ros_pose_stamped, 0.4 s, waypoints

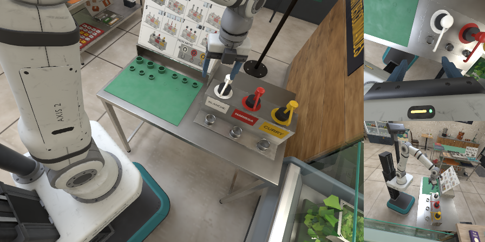R 524 -63 297, 0 0 -100, 69 -73 0, 80. Base. Camera 124 -259 687, 41 32 -85, 72 -69 9
pose: {position: {x: 0.5243, y: -0.0625, z: 0.2973}, orientation: {x: 0.929, y: 0.369, z: -0.001, w: 0.002}}
gripper: {position: 0.0798}
base: {forward: 0.0000, left: 0.0000, turn_left: 0.000}

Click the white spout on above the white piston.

pose: {position: {x: 0.4935, y: -0.0640, z: 0.3036}, orientation: {x: 0.929, y: 0.369, z: -0.003, w: 0.002}}
